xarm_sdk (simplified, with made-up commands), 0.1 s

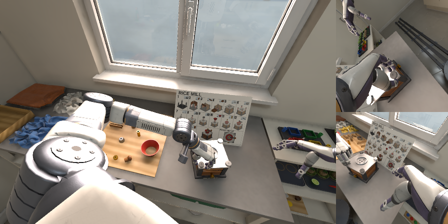R 632 -102 223, -34 26 -90, 61 79 0, 96, tips 15 -12 123, 21 106 124, 4 106 125, -13 107 122, -28 104 102. L 441 152 130, 0 0 -100, -50 87 0, 30, tips 15 -24 124, 24 -70 126, 6 -70 126, -10 -41 66, -22 -39 60. Base. Camera 111 56 753, 53 49 -69, 68 -74 0
right.set_servo_cartesian([632.5, -101.7, 222.6, -179.9, -25.8, 142.3])
right.set_gripper_position(850)
right.move_thumb(15.0, -12.1, 123.1)
right.move_index(21.1, 105.7, 124.2)
right.move_middle(4.0, 106.4, 125.3)
right.move_ring(-12.5, 106.7, 121.6)
right.move_little(-28.1, 104.4, 102.2)
left.set_servo_cartesian([441.4, 152.0, 129.8, 179.9, 0.1, -149.9])
left.set_gripper_position(269)
left.move_thumb(14.6, -24.2, 124.3)
left.move_index(23.8, -69.6, 125.6)
left.move_middle(6.3, -69.6, 125.7)
left.move_ring(-9.9, -40.6, 65.8)
left.move_little(-21.5, -39.3, 59.7)
base.move(0.0, 0.0, 0.0)

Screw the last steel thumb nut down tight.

right.set_servo_cartesian([632.1, -101.8, 223.1, -179.9, -25.7, 142.3])
right.move_thumb(14.9, -12.0, 123.1)
right.move_index(21.1, 105.6, 124.3)
right.move_ring(-12.6, 106.7, 121.6)
right.move_little(-28.2, 104.3, 102.2)
left.set_servo_cartesian([442.0, 152.2, 130.5, 180.1, 0.1, -127.6])
left.set_gripper_position(271)
left.move_thumb(14.7, -24.6, 124.3)
left.move_index(23.8, -69.8, 125.6)
left.move_middle(6.3, -69.7, 125.7)
left.move_ring(-9.9, -40.6, 66.0)
left.move_little(-21.1, -39.3, 58.9)
base.move(0.0, -0.1, 0.0)
